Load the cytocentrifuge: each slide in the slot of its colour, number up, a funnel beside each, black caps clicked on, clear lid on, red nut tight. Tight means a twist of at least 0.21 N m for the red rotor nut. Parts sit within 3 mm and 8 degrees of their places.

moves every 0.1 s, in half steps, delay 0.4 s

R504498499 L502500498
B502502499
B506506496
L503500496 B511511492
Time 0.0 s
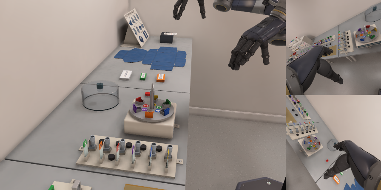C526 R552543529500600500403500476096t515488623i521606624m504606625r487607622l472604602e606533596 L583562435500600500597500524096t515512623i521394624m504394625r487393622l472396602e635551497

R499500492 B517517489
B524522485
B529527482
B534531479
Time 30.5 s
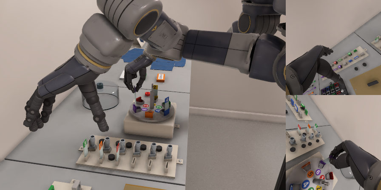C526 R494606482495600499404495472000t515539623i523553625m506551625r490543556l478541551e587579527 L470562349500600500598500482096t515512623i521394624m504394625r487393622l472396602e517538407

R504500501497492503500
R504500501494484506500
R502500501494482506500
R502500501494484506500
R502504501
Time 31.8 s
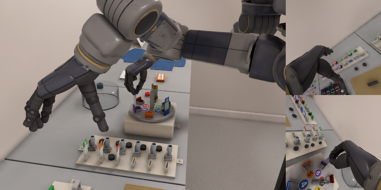C526 R494609482491599492409488460000t515539623i523553625m506551625r490543556l478541551e591582526 L469562349500600500598500482096t515512623i521394624m504394625r487393622l472396602e517538407

R503506497
R502502499
hold
hold
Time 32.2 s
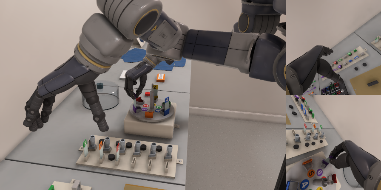C526 R494614482491599492409489460000t515539624i523552625m506551625r490543556l478541551e593583525 L469561349500600500598500482096t515512623i521394624m504394625r487393622l472396602e517538407

Rt500508497i499496498m500496498
R502498499t500503499i500499499m500499499
Rt500499500i500501500m500501500
R501494498t500498500i500502500m500502500
R501474496500502500500t500497500i500503500m500503500
R501452491500506500500t500496500i500504500m500504500
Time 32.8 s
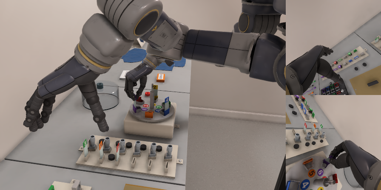C526 R494615482491599492409488460000t515539624i523552624m507551625r490543556l478541551e593584525 L470562349500600500598500482096t515512623i521394624m504394625r487393622l472396602e517538407

R497442470502514499500t500495500i500505501m500508500r500498504l501498502
R489446445504520499500t500497500i500505501l500498505
R482472415501526497500r500498507l500499504
R476502396501530498500t500499500l500499506e406508466
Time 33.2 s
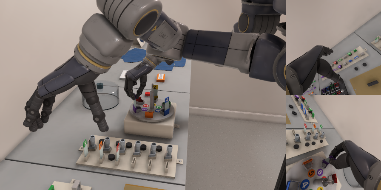C526 R494613482491599492409489461002t515537624i523555624m507554625r490543556l478541551e592583525 L469562349500600500598500482096t515512623i521394624m504394625r487393622l472396602e517538407

R474524389501530498500r500500504e403516448
R476538388501530498500r500500502l501500504e406522433
R479548391501530498500r500500502e413524422
R480554395502530499500r500500502e422520415
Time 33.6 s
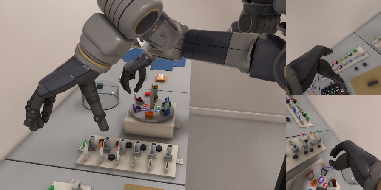C526 R492603471491599495404490474013t515533624i523561625m507561625r490541560l478539554e581581525 L470561349500600500598500482096t515512623i521394624m504394625r487393622l472396602e517538407

R480558400502530499500e428514409
R479560404501530497500e438510406
R483558417501526497500e452508412
R488554435500520500500e467506428
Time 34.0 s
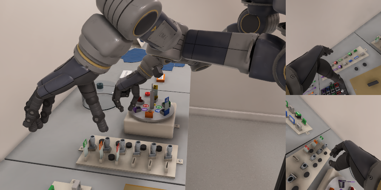C526 R487611447493600498400493496014t515532624i523561625m507562625r490540565l479539559e561585511 L469562349500600500598500482096t515512623i521394624m504394625r487393622l472396602e517538407

R495546464500512500500e488506460
R501534489
R503518501
hold
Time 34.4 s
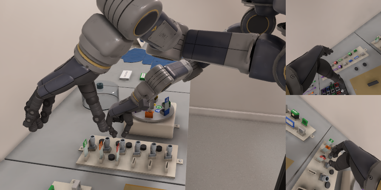C526 R482624426495600501402495518014t515532624i523561625m507562625r490540566l479539560e548588490 L469562349500600500598500482096t515512623i521394624m504394625r487393622l472396602e517538407

hold
hold
R502500499t500503501i500496500m499495500
Ri500495500
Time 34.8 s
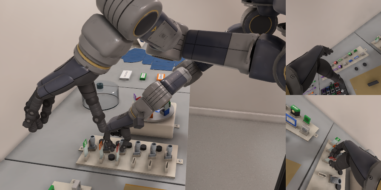C526 R482632422495600502403495523014t515532624i523561625m507562625r490540566l479539560e547589485 L469562349500600500598500482096t515512623i521394624m504394625r487393622l472396602e517538407

R502500501t500504500i500495500m500494500
Rt500506500i500495500m500495500
Rt500506500i500495500m500495500
Rt500505500i500495500m500495500
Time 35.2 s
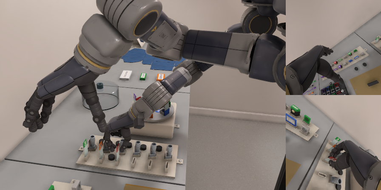C526 R481632422495600501403495523013t515532624i523560625m507561625r490540566l479539560e547589485 L469562349500600500598500482096t515512623i521394624m504394625r487393622l472396602e517538407

Rt500502499i500499499m500499499
R502496499t501507497i499498498m500497497r500500499l500500499
R502480499t501512496i499496498m499495497r500500497l500500497
R507462502t502513495i499495498m499494497
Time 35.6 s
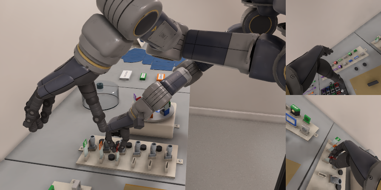C526 R481633422495600501403495523001t515538625i524554626m506554626r490540566l479539560e547589485 L469562349500600500598500482096t515512623i521394624m504394625r487393622l472396602e517538407

R526452515500506500500i499494498r500500497
R544448533500512500500t501512496m500493497r500500497l501501498
R552448561498516501500l501501498e525504540
R552452589500520500500m500494497r500500497l501501498e538506555
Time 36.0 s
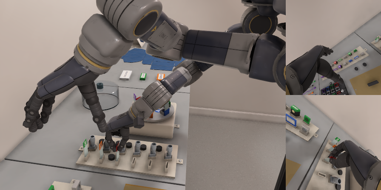C526 R481631422495600501403495523000t515540624i523553625m506553625r490540565l479539559e546589485 L469562349500600500598500482096t515512623i521394624m504394625r487393622l472396602e517538407

R547458605500520500500l500500498e547510559
R540464611500520500500r500501497l500500498e555510556
R537466614502522499500e556506554
R533468615502522499500r500501498l500500498e560500551
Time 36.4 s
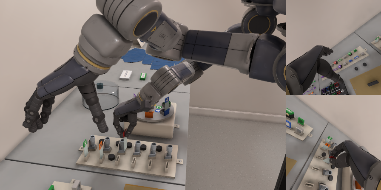C526 R489620429495600501405495530000t515540624i524553625m506552625r490540561l479540556e549589490 L469562349500600500598500482096t515512623i521394624m504394625r487393622l472396602e517538407

R528472617501520498500e561498548
R524474618501520498500e559496542
R518476618500522500500r499501499l500501499e556494539
R509476617500522500500e550492535
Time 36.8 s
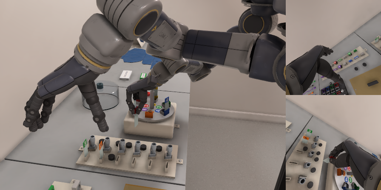C526 R497612453494600502411494545000t515540624i524553625m506553625r490541558l479540553e561591503 L469562349500600500598500482096t515512623i521394624m504394625r487393622l472396602e517538407

R497482612502520499500e535488527
R486490598502516499500e522486523
R483506562500512500500
R486520523
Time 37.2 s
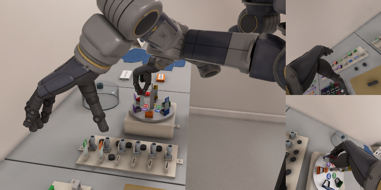C526 R502606479495600502419495559000t515540624i524553625m506553625r490542557l479541552e575591513 L470562349500600500598500482096t515512623i521394624m504394625r487393622l472396602e517538407

R493516504502502501500
R499504498
hold
hold
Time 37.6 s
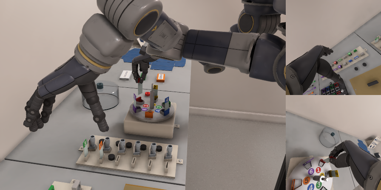C526 R499604500496600503427496568000t515540624i524553625m506553625r490542556l478541551e580589518 L469562349500600500598500482096t515512623i521394624m504394625r487393622l472396602e517538407

R501504498501496502500
R503510497499492502500
R503514497
R501514497500496500500
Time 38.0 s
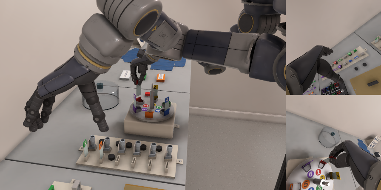C526 R498607500496600504428495569000t515540624i524553625m506553625r490542556l478541551e581590517 L469562349500600500598500482096t515512623i521394624m504394625r487393622l472396602e517538407

R502518499
R502520499
R501522498
R503520497
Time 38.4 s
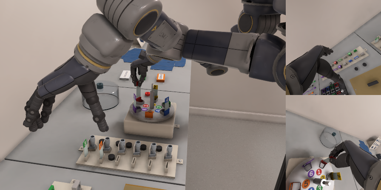C526 R498609500495600503425494566000t515540624i524553625m506553625r490542556l478541551e583591517 L469562349500600500598500482096t515512623i521394624m504394625r487393622l472396602e517538407

R504514499
R502506499
R502502499
hold
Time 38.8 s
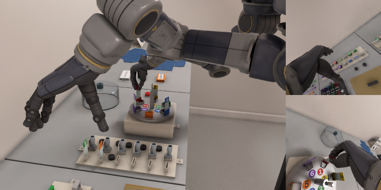C526 R497613500495600503424494565000t515540624i524553625m506553625r490542556l478541551e586593515 L469562349500600500598500482096t515512623i521394624m504394625r487393622l472396602e517538407

hold
Rt501506498i499497499m500497499
R502498499t500499500i500499500m500499500
Rt500498500i500502500m500502500
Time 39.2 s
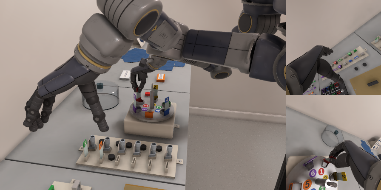C526 R498615500495600503424494565000t515540624i524553625m506553625r490542556l478541551e587594514 L470562349500600500598500482096t515512623i521394624m504394625r487393622l472396602e517538407

R501494498t500498500i500503500m500503500
R500474494t500497500i500504500m500504500e485486513
R498454486500496500500t500494500i500507500m500507500r500499502l500499501e470478518
R485450457500490500500t500495500r500499504l500499504e447476510
R470458421500486500500l500499503e424476498
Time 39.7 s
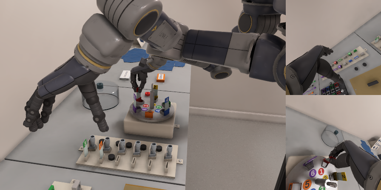C526 R498615500495600503424494565000t515538625i524553625m507553625r490542556l478541551e587594514 L469562349500600500598500482096t515512623i521394624m504394625r487393622l472396602e517538407

R459474400500482500500r500499506l501499505e414478485
R456492390500482500500l501499504e414482472
R455504388500482500500r500499505l501499504e420486464
R455512388500482500500r500500502e426488456
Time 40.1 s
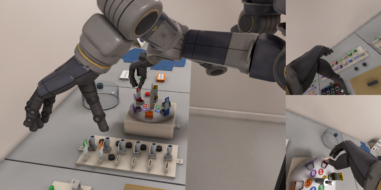C526 R496608496495600503422495563012t515533624i524560625m507560625r490541558l478540553e580590517 L470562349500600500598500482096t515512623i521394624m504394625r487393622l472396602e517538407

R458520390500482500500r500500502e433488452
R458524391501482502500l500500501e438488448
R459530393501482502500e445490444
R457536394498482501500e450492440
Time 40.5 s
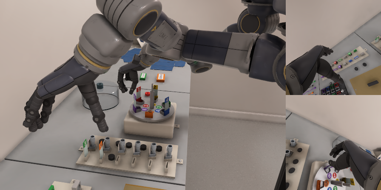C526 R487605473495600502415495552014t515532624i524561625m507561625r490540564l479539558e562586511 L469562349500600500598500482096t515512623i521394624m504394625r487393622l472396602e517538407

R458544398498482501500e458492440
R462554405501482502500e467496439
R471564425501482502500e481502451
R480570450498486501500
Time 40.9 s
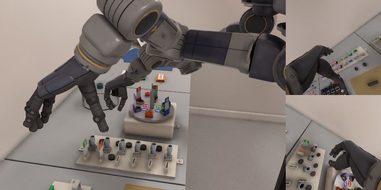C526 R477611448495600502408495539014t515532624i524561625m507561625r490540566l478539560e548583499 L469562349500600500598500482096t515512623i521394624m504394625r487393622l472396602e517538407

R490558476498492501500
R500542494
R503522503
hold
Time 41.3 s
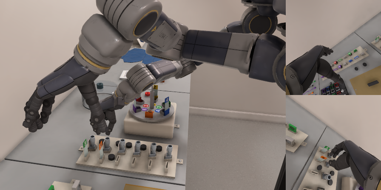C526 R469622428495600502404495527014t515532624i524561625m507561625r490540566l478539560e540582486 L469562349500600500598500482096t515512623i521394624m504394625r487393622l472396602e517538407

hold
hold
hold
hold
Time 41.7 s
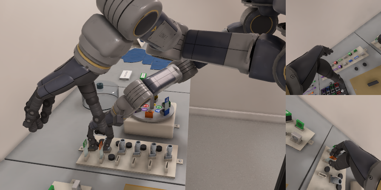C526 R468632424495600501403495523014t515532624i524561625m507561625r490540566l478539560e542585483 L469562349500600500598500482096t515512623i521394624m504394625r487393622l472396602e517538407

hold
R503498503
hold
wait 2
R498500501t500505500i500495500m500495500
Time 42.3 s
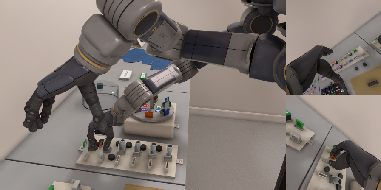C526 R468632424495600501403495523014t515532624i524561625m507561625r490540566l478539560e542585483 L469562349500600500598500482096t515512623i521394624m504394625r487393622l472396602e517538407

R496502501
Rt500505500i500495500m500495500
R501500502t500505500i500495500m500494500
Rt500505500i500495500m500495500
Rt500505500i500495500m500495500
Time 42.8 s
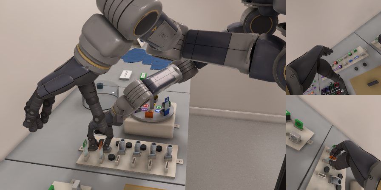C526 R467632425495600501403495523010t515534625i524559625m507559625r490540566l478539560e542585483 L469562349500600500598500482096t515512623i521394624m504394625r487393622l472396602e517538407

R502498501t500503498i499499499m499498498
R502496501t501508496i499497498m499496497r500500498l501501498
R502482501t501513494i498496497m499495496r500500497
R502464501500498500500l501500497
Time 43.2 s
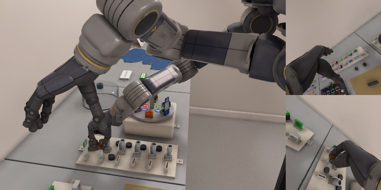C526 R467633425495600501403495523000t515539625i524553626m507554626r490540566l478539560e542585483 L469562349500600500598500482096t515512623i521394624m504394625r487393622l472396602e517538407

R504458501500492500500t501512496m500494497r500500497l501500497e492484515
R508456506500482500500r500500497
R520450519501468502500i499494499r500500497l500500498
R535446533500454500500i499494498r500500497l500500498
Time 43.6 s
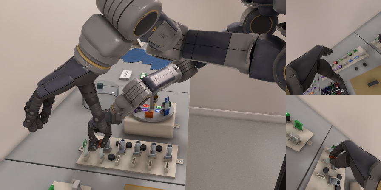C526 R467630425495600501403495523000t515540624i523553625m506553625r490540564l479540558e542584483 L469562349500600500598500482096t515512623i521394624m504394625r487393622l472396602e517538407

R548448548500444500500e544492587
R555452556500440500500r500501497l500501498e555488592
R561460561499440498500e563486587
R563466562499440498500e567484582
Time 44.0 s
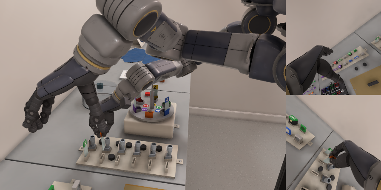C526 R470620428494600500400494505000t515541624i523553625m507553625r490540561l479540555e542582490 L469562349500600500598500482096t515512623i521394624m504394625r487393622l472396602e517538407

R563470562500438500500t501511496i499495498r500501498l500501498e570480572
R563474562500438500500
R566478564499438498500
R566482565499438498500r499502499
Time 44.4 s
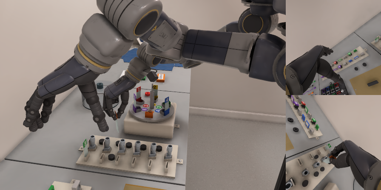C526 R481610440495600498408495461000t515540624i523553625m507553625r490541558l479540553e554580509 L470562349500600500598500482096t515512623i521394624m504394625r487393622l472396602e517538407

R564484566499440498500
R563488560499442498500
R551492551499450498500
R540500540499462498500
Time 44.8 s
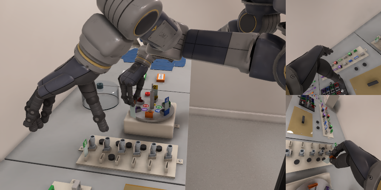C526 R495605454496600496435495424000t515540624i524553625m507553625r490542556l478541551e569576523 L470562349500600500598500482096t515512623i521394624m504394625r487393622l472396602e517538407

R524514522501478498500
R511522507501492498500
R504516501
hold
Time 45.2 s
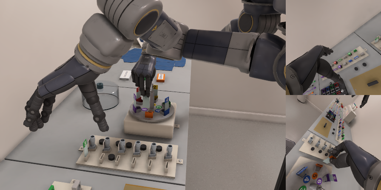C526 R507603467498600494470494405000t515540624i524553625m507553625r490543556l478541551e578575528 L470561349500600500598500482096t515512623i521394624m504394625r487393622l472396602e517538407

hold
hold
hold
hold
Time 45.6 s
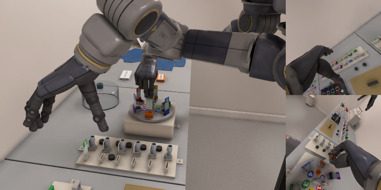C526 R509606469499600495476495403000t515540624i524553625m507553625r490543556l478541551e580576528 L469562349500600500598500482096t515512623i521394624m504394625r487393622l472396602e517538407

R501500496
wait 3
R504504501492496502500e506504500
R505510503487494504500
R503514503490496503500
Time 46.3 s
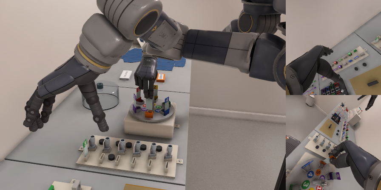C526 R509607469499600495476495403000t515540624i524553625m507553625r490543556l478541551e580576528 L469562349500600500598500482096t515512623i521394624m504394625r487393622l472396602e517538407

R502516501
R501518498
R501520498
R501520498
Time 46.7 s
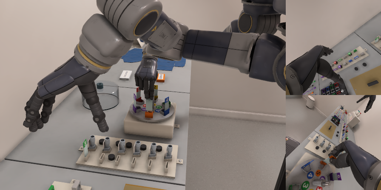C526 R509608469498599490479489403000t515540624i524553625m507553625r490543556l478541551e582577528 L469562349500600500598500482096t515512623i521394624m504394625r487393622l472396602e517538407

R502520499
R502514499
R502508499
hold
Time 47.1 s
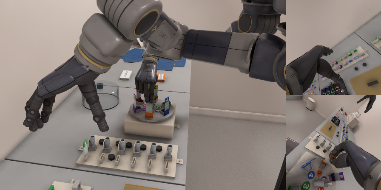C526 R509612469498599488479488403000t515540624i524553625m507553625r490543556l478541551e583580526 L469562349500600500598500482096t515512623i521394624m504394625r487393622l472396602e517538407

hold
R501498498t501508497i499497499m499496498
Rt500503499i500499499m500499499
R501496498t500499500i500501500m500501500
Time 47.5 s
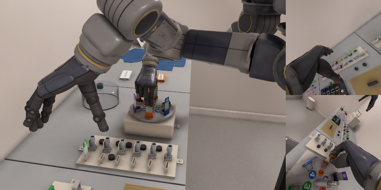C526 R509615470498599488479488403000t515540624i524553625m507553625r490543556l478541551e584581525 L469562349500600500598500482096t515512623i521394624m504394625r487393622l472396602e517538407

R502494499t500498500i500502500m500502500
R504480499500502500500t500497500i500503500m500503500
R501464496500508500500t500496500i500504500m500504500
R491452490502520499500t500495500i500506500m500506500r500498504l500500503e493480512
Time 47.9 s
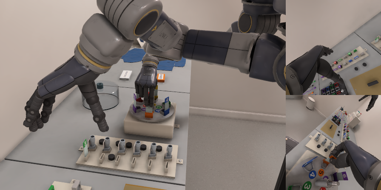C526 R509615469498599488479488403000t515540624i524553625m507553625r490543556l478541551e584581525 L469562349500600500598500482096t515512623i521394624m504394625r487393622l472396602e517538407

R480448481502534499500r500499504l500499503e487478512
R455460464502546499500t500497500r500498507l501498506
R433478445502554499500r500500504l501499504
R422498438502558499500r500500504l500500503
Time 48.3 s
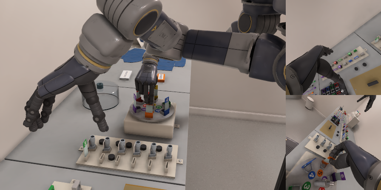C526 R509611469498599488477488403005t515537624i524556625m507557625r490543556l478541551e583580526 L469562349500600500598500482096t515512623i521394624m504394625r487393622l472396602e517538407

R419516435502560499500r500500502l500500502
R419528435502560499500r500500502
R422534436502560499500
R422540438502562499500r500499501l501500501
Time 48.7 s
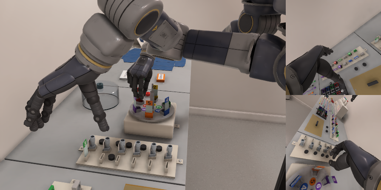C526 R499603462495600491447490416013t515533624i524561625m507561625r490541562l478540556e577576527 L470561349500600500598500482096t515512623i521394624m504394625r487393622l472396602e517538407

R423546440502562501500r500499501
R425550441502562499500e424510410
R426552443502560499500r500500501e426502403
R432550448502558499500e433496397
